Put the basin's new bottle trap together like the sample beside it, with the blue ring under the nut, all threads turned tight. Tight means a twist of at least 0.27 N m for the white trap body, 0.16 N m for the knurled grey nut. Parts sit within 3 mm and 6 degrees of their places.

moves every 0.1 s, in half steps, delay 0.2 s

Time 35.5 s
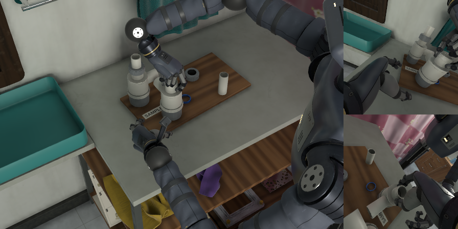C548 R502754514500600500590500456032t513522624i524569625m507570625r490543556l478542551e550686538 L487775485538557573589500454086t515504624i524403625m506403625r490460566l478461560e529760369

R501498502t500499500i500501500m500501500
Rt500498500i500502500m501502500
R502496499500500500500t500497500i500503500m500503500
R502486499500496500500t500495500i500505500m500505500r500499501l500500501
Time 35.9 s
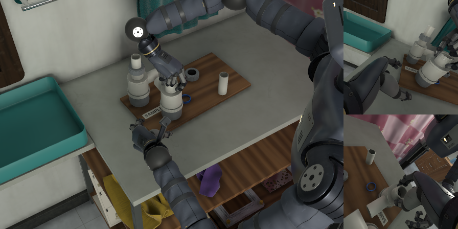C548 R502754515500600500590500456035t513521624i524570625m506571625r490543556l478542551e550686538 L487775486538557573589500454086t515504624i524403625m506403625r490460566l478461560e529761369

R502470499500492500500t501492500i500509500m500509500r500498503l501498503
R500450500500484500500t502495500i500506500m500506500r500497504l501498505
R505436502500478500500t502502500i500499500m500499500r500498506l500499504
R515438507500472500500i500497500r500500504l500500502
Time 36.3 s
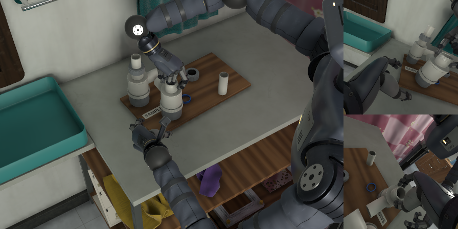C548 R502750515500600500591500458046t513515624i524576625m507577625r490542557l478541552e551684538 L487775486538557573589500454086t515504624i524403625m506403625r490460566l478461560e529760369

R531456516500470500500r500500504l500500502
R553486528502468499500t500502500
R569514539502468499500r500500502l500500502e550476537
R580532545499468498500r500500502e557478541
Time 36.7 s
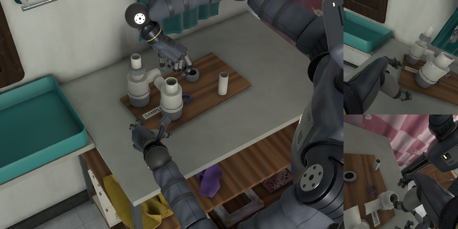C548 R505738516499600500597501477045t515517624i524576625m507576625r490541563l478540556e554678539 L487775486538557573589500454086t515504624i524403625m506403625r490460566l478461560e529760369

R585540546499468498500l501500501
R585544548499468498500l501500501
R585544548500470500500
R585542546500470500500l500499501
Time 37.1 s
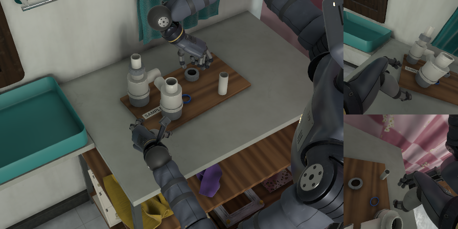C548 R520743524500600500600500499044t515517624i524576625m507576625r490540565l478540558e566675548 L487775486538557573589500454086t515504624i524403625m506403625r490460566l478461560e529760369

R580542543500470500500
R564542534501472497500
R547538525501476497500
R526530514500484500500
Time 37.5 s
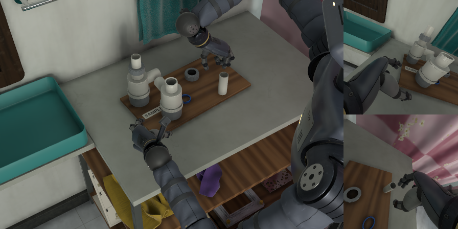C548 R541753536499600499597501526044t515517624i524576625m507576625r490540566l479539560e583679558 L487775486538557573589500454086t515504624i524403625m506403625r490460566l478461560e529760369

R513520506500492500500
hold
hold
hold
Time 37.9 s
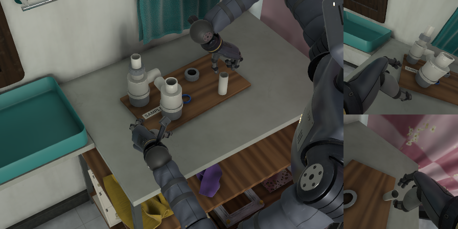C548 R548760539499600499593501538044t515517624i524576625m507576625r490540566l479539560e589683560 L487775486538557573589500454086t515504624i524403625m506403625r490460566l478461560e529760369

hold
hold
R500506500
R500512500
R500522500
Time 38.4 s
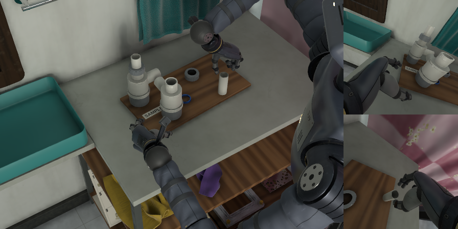C548 R548761539500600500592500538044t515517624i524576625m507576625r490540566l479539560e589683560 L487775486538557573589500454086t515504624i524403625m506403625r490460566l478461560e529760369

R500530500t500504500i500496500m500496500
R500534500t500505500
R500534500i500496500m500495500
R498526501t500504500i500496500m500496500
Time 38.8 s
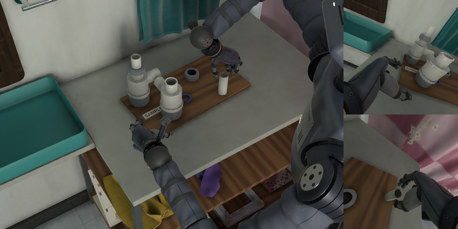C548 R548766540500600500592500538040t515519624i524574625m507574625r490540566l479539560e587684560 L487775486538557573589500454086t515504624i524403625m506403625r490460566l478461560e529760369

R500514500t500504500i500496500m500496500
R500506500t500504500i500496500m500496500
Rt500504500i500496500m500496500
Rt500501500i500496500m500498500
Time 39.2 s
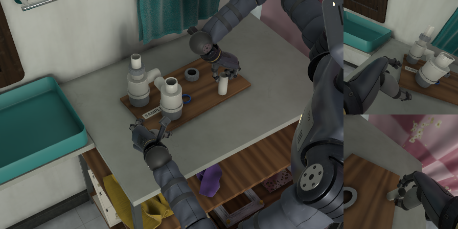C548 R548771540500600500592500538030t515524624i524569625m507569625r490540566l479539560e585687560 L487775486538557573589500454086t515504624i524403625m506403625r490460566l478461560e529760369

Rt500499500i500496500m500501500
Rt500506498i500499499m500498499r500500499
Rt501514497i499497499m499494498r500500497l501500498
Rt501514497
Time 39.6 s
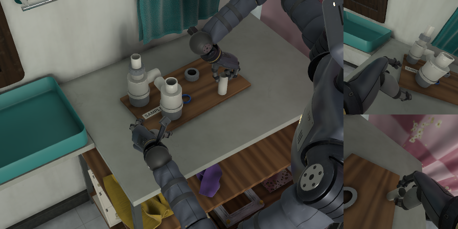C548 R548771540500600500592500538028t515524625i524566625m507568625r490540566l479539560e585687560 L487775486538557573589500454086t515504624i524403625m506403625r490460566l478461560e529760369

Rt501511498i499495499r500500497l501501497
R502498499500498500500r500500497l501500497
R502490499500496500500t501511497i499494498r500500497l501500497
R500478500500492500500m500494498r500500497l500500498
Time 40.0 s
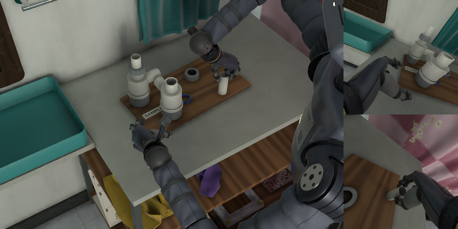C548 R548771540500600500592500538025t515527624i524567625m506567625r490540563l479539557e585687560 L487775486538557573589500454086t515504624i524403625m506403625r490460566l478461560e529760369

R498458501500484500500t501512497r500500497l500500498
R497442499500478500500l500500498
R494430494500472500500r500501497l500501498
R483424487502468499500
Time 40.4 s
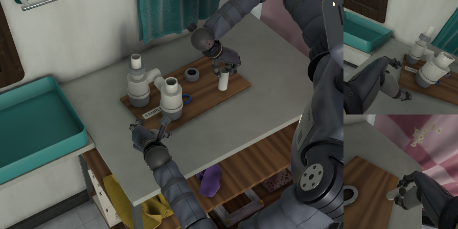C548 R548764540500600500588500547025t515527624i523567625m506567625r491540559l479539554e587685560 L487775486538557573589500454086t515504624i524403625m506403625r490460566l478461560e529760369

R465430479502466499500e481462488
R447440472500466500500t501514496i499493498m500492497r499501499l500501499e460460478
R433446463500466500500t501515496
R427452458500466500500i499492498r499501499l500501499
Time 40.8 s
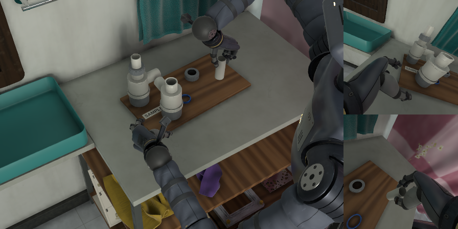C548 R542749536500600500574500567025t515527624i523567625m506567625r491541557l479540552e587678559 L487775486538557573589500454086t515504624i524403625m506403625r490460566l478461560e529760369

R422454456500466500500r500502499l500501499e440456458
R422454456500466500500t501516496e443446448
R424454455500466500500e447454449
R425454457500466500500
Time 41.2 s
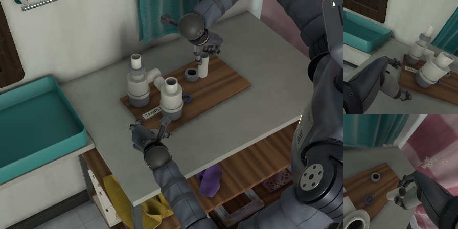C548 R526738528500600500555500584025t515527624i523566625m506567625r490543556l478542551e575670552 L487775486538557573589500454086t515504624i524403625m506403625r490460566l478461560e529760369

R426460459501466502500
R431468463501466502500e466466453
R447482470500470500500e477468459
R462494478498474501500e485486476
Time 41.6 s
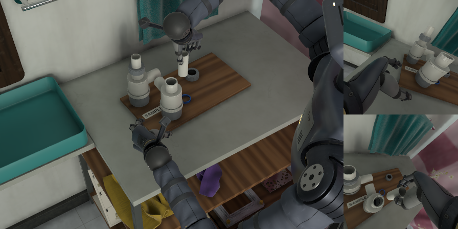C548 R509729518500600500531500595025t515527624i523566625m506567625r490543556l478542551e564662541 L487775486538557573589500454086t515504624i524403625m506403625r490460566l478461560e529760369

R478504487498482501500
R490510495501488502500
hold
hold
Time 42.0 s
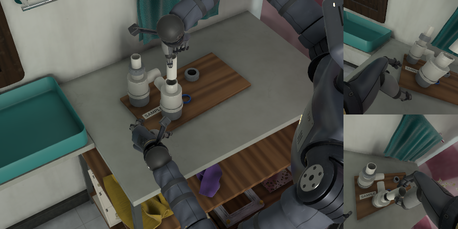C548 R502727514501600500515500599025t515527624i523566625m506567625r490543556l478542551e560658535 L487775486538557573589500454086t515504624i524403625m506403625r490460566l478461560e529761369

hold
hold
hold
hold
Rt500515496
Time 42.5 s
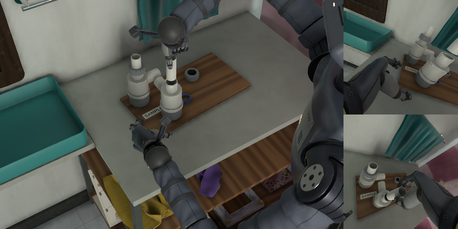C548 R501728514500600500513500599025t515527624i523566625m506567625r490543556l478542551e559658535 L487775486538557573589500454086t515504624i524403625m506403625r490460566l478461560e529761369

hold
hold
R500504500
R500506500
R499512498
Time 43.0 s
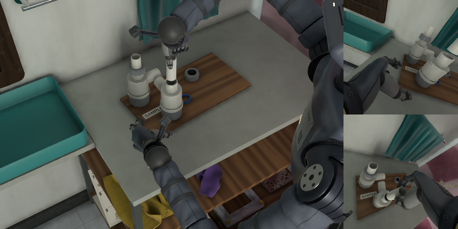C548 R501728514500600500513500599025t514527624i523566625m506567625r490543556l478542551e559658535 L487775486538557573589500454086t515504624i524403625m506403625r490460566l478461560e529761369

R499516498
R499520498
R500520500
R500516500
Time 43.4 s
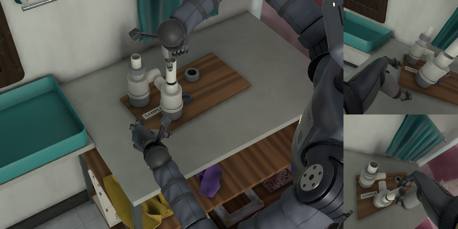C548 R501731514500600500513500599025t514527624i523566625m506567625r490543556l478542551e559659535 L487775486538557573589500454086t515504624i524403625m506403625r490460566l478461560e529761369

R502512499t501512497i499494499m500494498
R502508499t500504499i500498499m500498499
Rt500499500i500501500m500501500
R500502500t500498500i500502500m500502500
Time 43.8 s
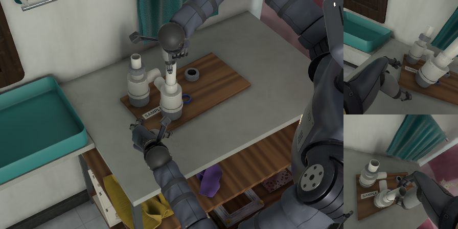C548 R501733514500600500513500599025t514527624i523566625m506567625r490543556l478542551e558661535 L487775486538557573589500454086t515504624i524403625m506403625r490460566l478461560e529760369

R500496500t500497500i500503500m500503500
R500488500t500496500i500504500m500504500
R500482500
R502472499t501497500r500498504l500498504
